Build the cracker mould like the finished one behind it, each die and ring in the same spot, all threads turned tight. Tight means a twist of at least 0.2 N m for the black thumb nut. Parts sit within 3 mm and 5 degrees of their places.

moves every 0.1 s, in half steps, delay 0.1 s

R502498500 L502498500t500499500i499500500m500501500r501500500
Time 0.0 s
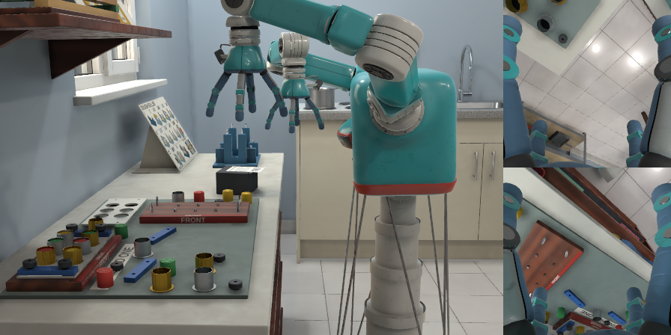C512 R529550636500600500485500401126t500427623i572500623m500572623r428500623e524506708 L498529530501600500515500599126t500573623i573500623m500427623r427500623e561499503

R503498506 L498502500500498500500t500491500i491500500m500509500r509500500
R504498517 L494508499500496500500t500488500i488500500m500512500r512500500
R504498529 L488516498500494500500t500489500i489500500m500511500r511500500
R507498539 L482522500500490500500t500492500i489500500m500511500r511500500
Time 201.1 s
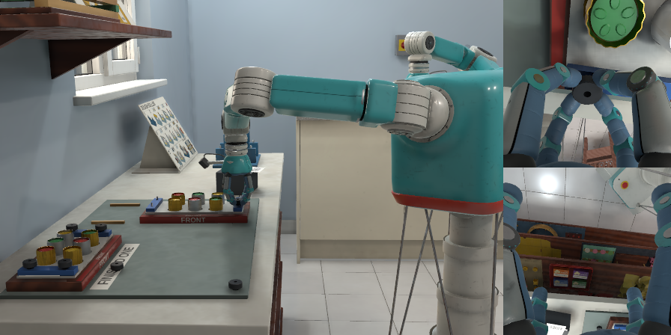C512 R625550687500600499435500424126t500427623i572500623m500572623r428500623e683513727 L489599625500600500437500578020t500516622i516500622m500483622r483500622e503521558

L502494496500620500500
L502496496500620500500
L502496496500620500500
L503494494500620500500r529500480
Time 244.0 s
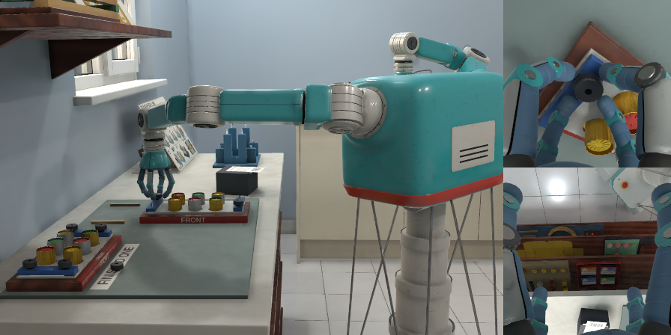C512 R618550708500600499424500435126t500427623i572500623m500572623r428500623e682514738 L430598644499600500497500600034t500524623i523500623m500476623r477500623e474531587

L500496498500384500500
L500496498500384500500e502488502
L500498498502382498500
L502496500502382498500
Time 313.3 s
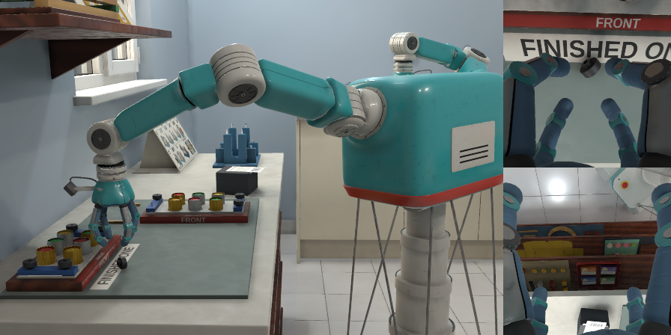C512 R618550708500600500424500435126t500427623i572500623m500572623r428500623e682514738 L429594535500600500430500571049t500532623i531500623m500469624r469500623e495511528

Lr499500500
hold
L502496500
hold
L500496500
L500496500
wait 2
L502498514
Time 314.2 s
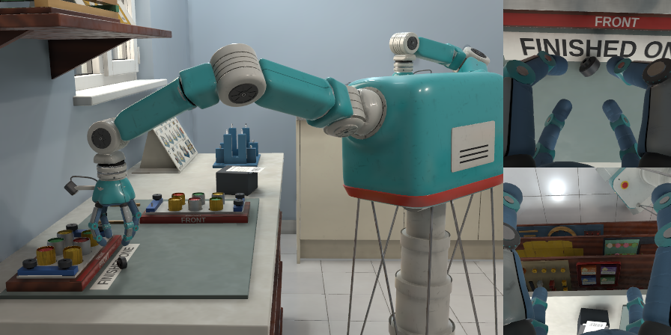C512 R618550708500600500424500435126t500427623i572500623m500572623r428500623e682514738 L429593535500600500430500571049t500532623i531500623m500469624r469500623e495511528

L502498529
L501498522
hold
hold
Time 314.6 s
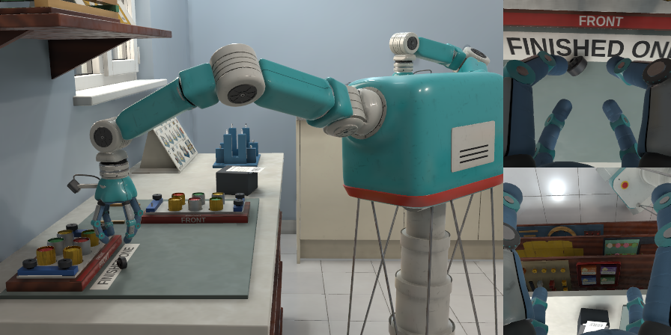C512 R618550708500600500424500435126t500427623i572500623m500572623r428500623e682514738 L429593539500600500430500571049t500532623i531500623m500469624r469500623e494511528

hold
L504514484500512500500t500496501i495500500m500506500r505500500
L504530470500522500500t500490500i494500500
L503540476500518500500t500495500m500506500r505500500
L501542492t500494500i494500500m500506500r505500500
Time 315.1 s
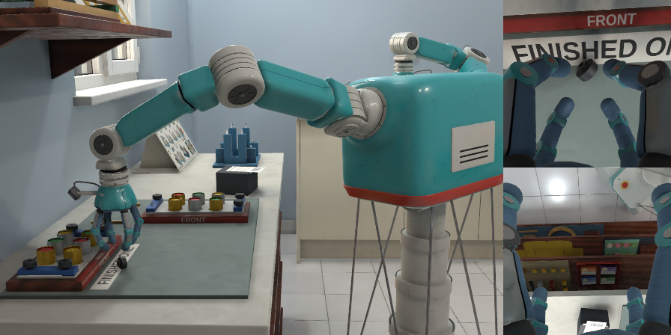C512 R618550708500600500424500435126t500427623i572500623m500572623r428500623e682514739 L430600535500600500438500579036t500525623i526500623m500475624r474500623e493512529

L502536498t500499499i498500499m500502499r501500499
L502526498t500492497i490500496m500511495r510500496
L500512498t500498500i497500500m500501500r503500500
Lt500495499i492500498m500508498r507500498
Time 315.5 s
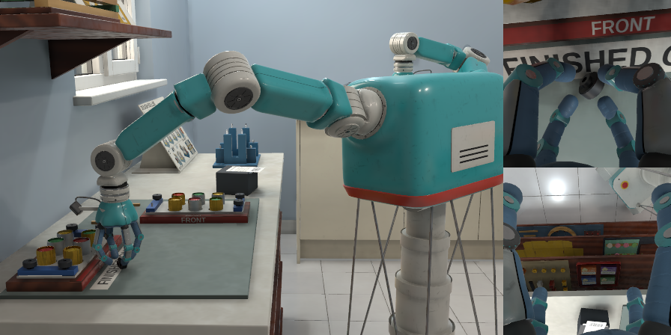C512 R618550708500600500424500435126t500427623i572500623m500572623r428500623e682514738 L430605535500600500438500579024t500519622i520500621m500482621r480500621e491514530

Lt500491496i486500494m500515494r514500494
Lt500502501i502500501m500497501r499500501
Lr495500503
Lt500506503m500490503r492500504
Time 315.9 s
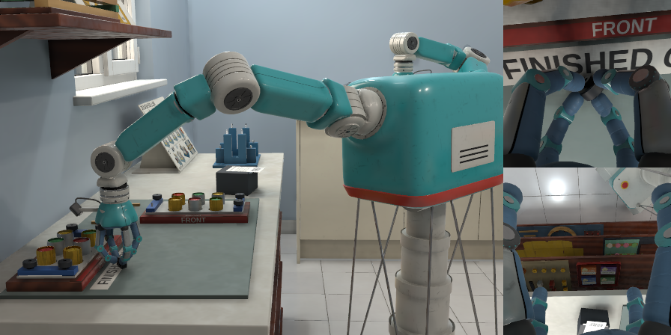C512 R618550708500600500424500435126t500427623i572500623m500572623r428500623e682514738 L430605535500600500438500578026t500520623i519500622m500481622r480500622e491514530

Lt500503501m500495502r496500502
Lt500502500i503500500m500497500r497500500
Lt500502500i503500501
hold
Lt500501500i502500500m500499500
hold
L498498498
L493498495
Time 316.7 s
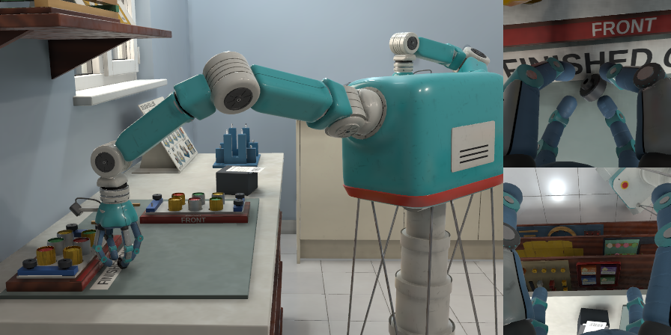C512 R618550708500600500424500435126t500427623i572500623m500572623r428500623e682514739 L430605535500600500438500578034t500524623i524500623m500477623r477500623e491514530

L491498493
L491496491
L491496489
L489498491
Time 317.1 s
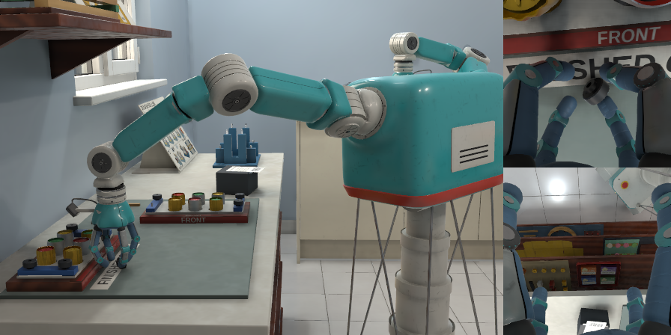C512 R618550708500600500424500435126t500427623i572500623m500572623r428500623e682514738 L428605533500600500438500578034t500524623i524500623m500476623r477500623e490516531

L493498495
hold
hold
hold
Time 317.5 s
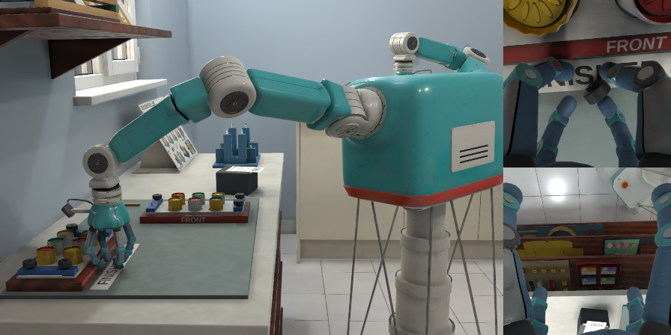C512 R618550708500600500424500435126t500427623i572500623m500572623r428500623e682514738 L427605533500600500438500578034t500524623i524500623m500476623r477500623e489516532

hold
hold
hold
hold
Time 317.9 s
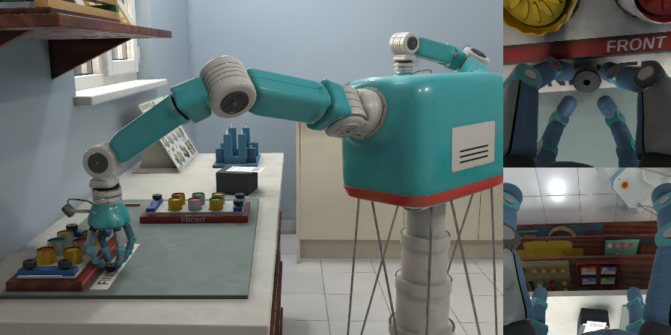C512 R618550708500600500424500435126t500427623i572500623m500572623r428500623e682514738 L427605533500600500438500578034t500524623i524500623m500476623r477500623e489516532

L502500498500490500500
L504502499500482500500
L504506499500486500500
L504510499
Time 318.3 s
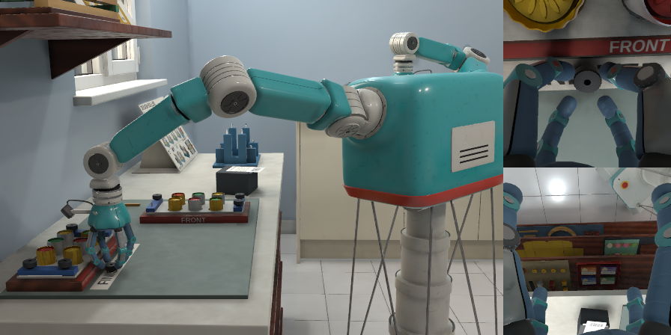C512 R618550708500600500424500435126t500427623i572500623m500572623r428500623e682514739 L427606533500600500431500573034t500524623i524500623m500476623r477500623e490516532

L502512498
L502510498
L500504500
hold
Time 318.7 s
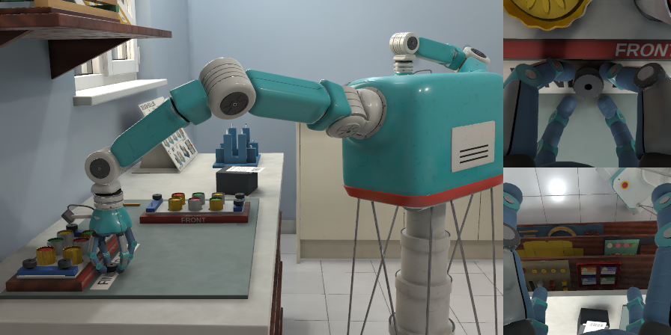C512 R618550708500600500424500435126t500427623i572500623m500572623r428500623e682514739 L427608532500600500431500573034t500524623i524500623m500476623r477500623e489517532

hold
Li500500501
Lt500495500i497500501m500504500r504500500
Li496500500
Lt500494500i494500500m500505500r505500500
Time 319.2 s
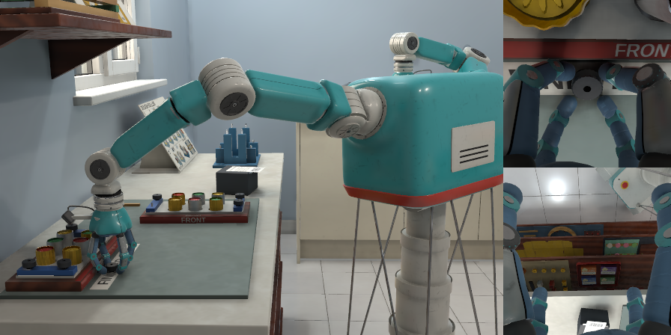C512 R618550708500600500424500435126t500427623i572500623m500572623r428500623e682514739 L427608533500600500431500573027t500520623i522500624m500479623r479500623e489517532

Lt500499499i499500499m500505500r505500500
Lt500496498i494500498m500505498r505500498
Lt500492496i489500495m500510495r510500495
Lt500489495i485500493m500513493r512500493
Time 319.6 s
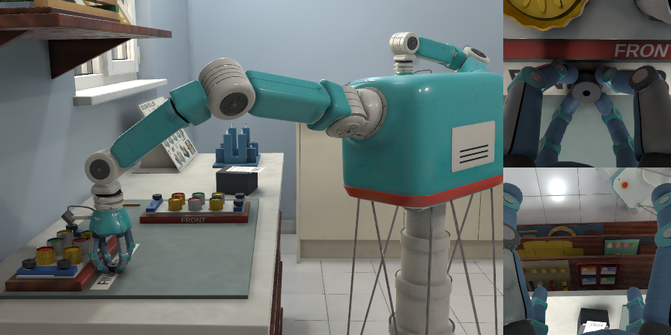C512 R618550708500600500424500435126t500427623i572500623m500572623r428500623e682514739 L427608533500600500431500573023t500518622i519500623m500482623r483500622e489517532

Lt500490496r512500494
hold
L502494498i486500494m500513494
L500488498i486500493
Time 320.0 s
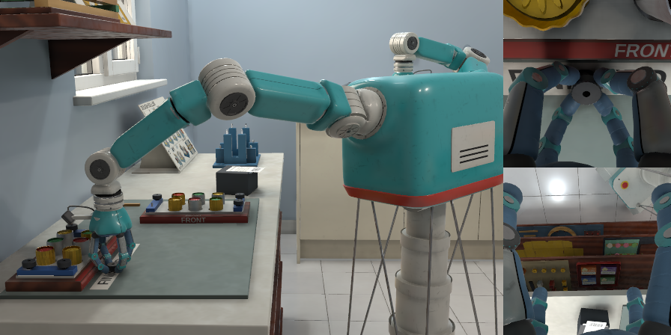C512 R618550708500600500424500435126t500427623i572500623m500572623r428500623e682514739 L427608532500600500431500573021t500517623i518500622m500482622r483500622e489517532

L500474500t500490495i485500493r512500494
L500458502m500514493r513500494
L502432514
L501418536500498500500t500489495i484500493
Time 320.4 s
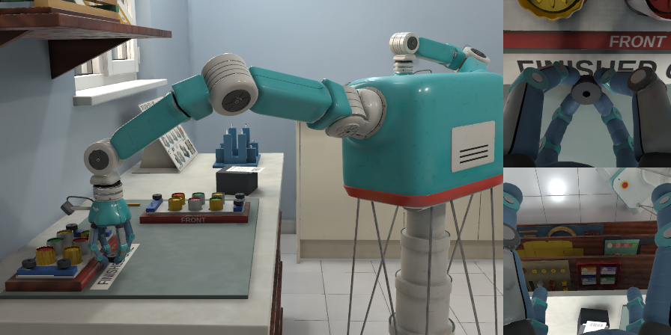C512 R618550708500600500424500435126t500427623i572500623m500572623r428500623e682514739 L427599534500600500431500573021t500517622i518500622m500482622r483500622e492513530

L503436573500482500500i484500492m500515493r514500493
L503466603500462500500
L501486615500436498500
L502494613500414498500t500488494i483500491m500516492r515500493
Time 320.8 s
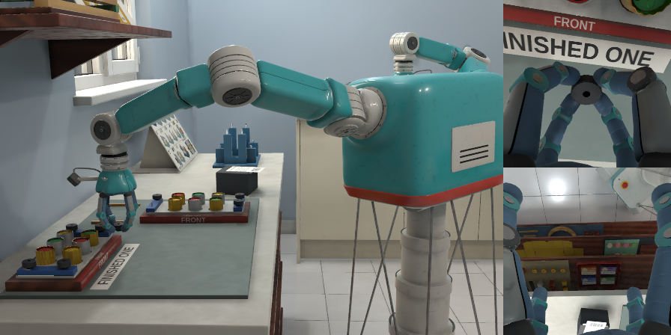C512 R618550708500600500424500435126t500427623i572500623m500572623r428500623e682514739 L428591556500600500410500544021t500517622i518500622m500482622r483500622e491512531

L504498611500402498500i482500491m500517491r516500492
L504498613502398500500
L503498617500396500500
L503496621500392498500e464514558
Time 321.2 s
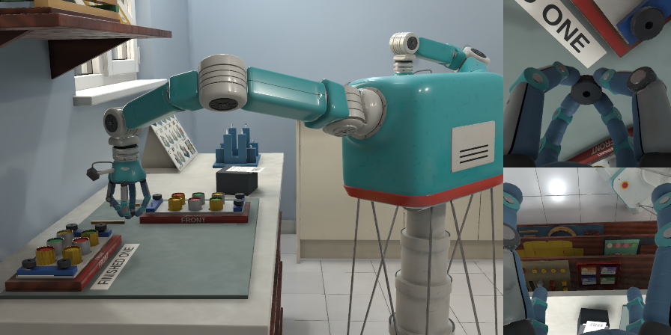C512 R618550708500600500424500435126t500427623i572500623m500572623r428500623e682514739 L428591582500600500404500471021t500517622i518500622m500483622r483500622e485516539

L503496621500392498500e463516566
L503496621500392500500e467514570
L503498617500392500500
L503496617500392500500
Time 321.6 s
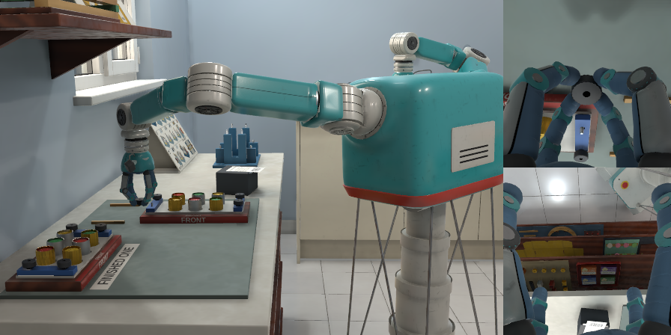C512 R618550708500600500424500435126t500427623i572500623m500572623r428500623e682514738 L428590605500600500445500416021t500517622i518500622m500483622r483500622e478519555

L503498605500392498500
L502498591502394498500
L503498569502410500500
L502500547500436500500
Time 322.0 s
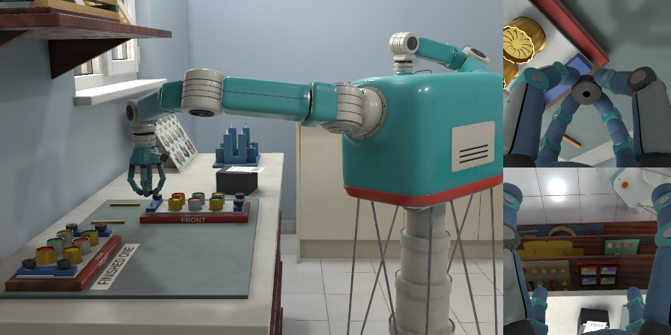C512 R618550708500600500424500435126t500427623i572500623m500572623r428500623e682514738 L429591625500600501516501401021t500517622i518500622m500483622r483500622e474522570

L501500524500464500500
hold
hold
hold
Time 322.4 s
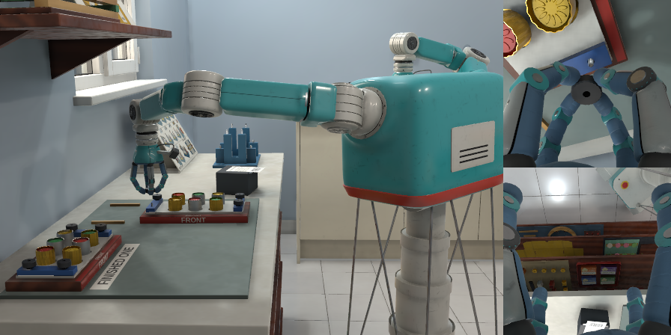C512 R618550708500600500424500435126t500427623i572500623m500572623r428500623e682514738 L429591628500600500532500405021t500517622i518500622m500483622r483500622e474522573

hold
hold
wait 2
L505508491i482501490r515501492
L508520485500498500500
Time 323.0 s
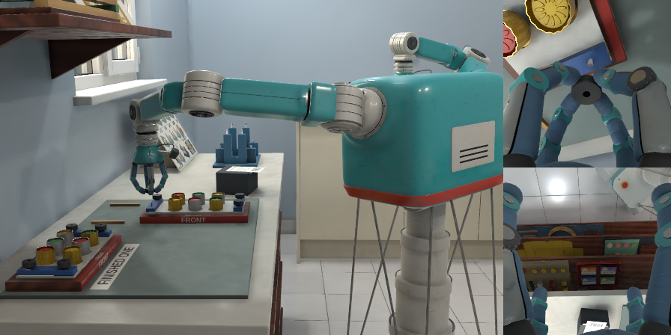C512 R618550708500600499424500435126t500427623i572500623m500572623r428500623e682514739 L430593627500600500532500405021t500517622i518500622m500483622r483500622e474523572

L508526487
L503526494i482501491r515501493
L502520500i482501491r515501493
L502514500i482501491r515501493
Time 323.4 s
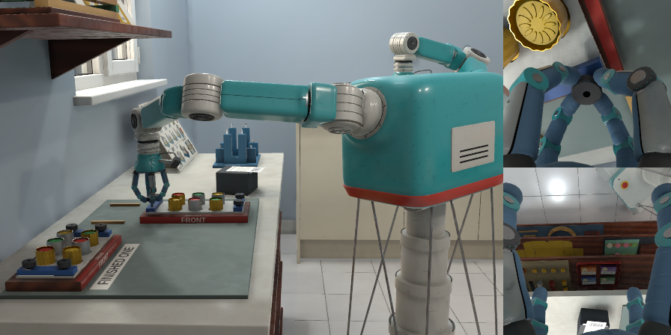C512 R618550708500600499424500435126t500427623i572500623m500572623r428500623e682514739 L430597626500600500532500405021t500517622i518500622m500483622r483500622e474525571

Lt500487493i482501491m500516492r515501492
L502508500i483501491r515501492
Li483501491r516501492
Li483501491r515501492
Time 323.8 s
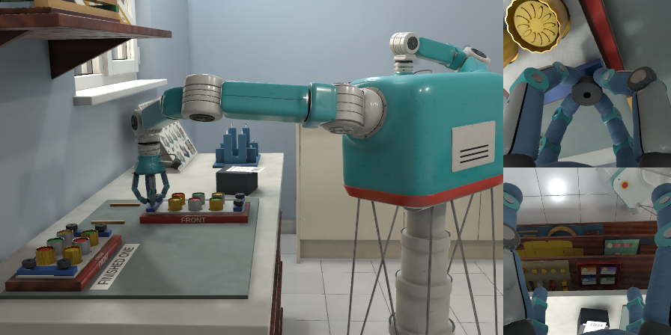C512 R618550708500600500424500435126t500427623i572500623m500572623r428500623e682514738 L430597626499600501532501405021t500517622i517500622m500483621r483500622e474525571

Li483501491r515501492
Li483502491r515502492
L500506500i483502491r515502492
L500502500i483502492r515502493
L502502500i483502492r515502493
L502500500i483502491r515502492
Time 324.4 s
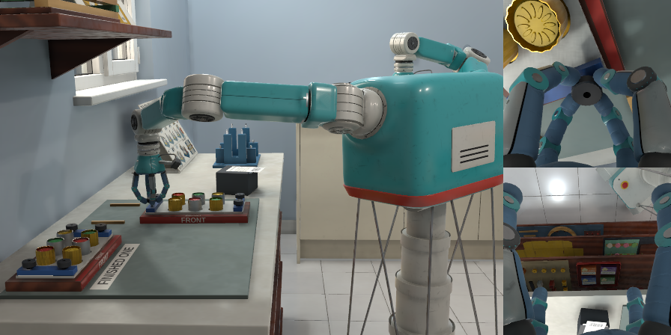C512 R618550708500600500424500435126t500427623i572500623m500572623r428500623e682514739 L430597626500600501532501405021t500517622i518500622m500483622r483500622e474525571

L504498501i483502491r515502492
Li483502491r515502492
L502496496i483502491r515502493
L501496494i483502491r515502493
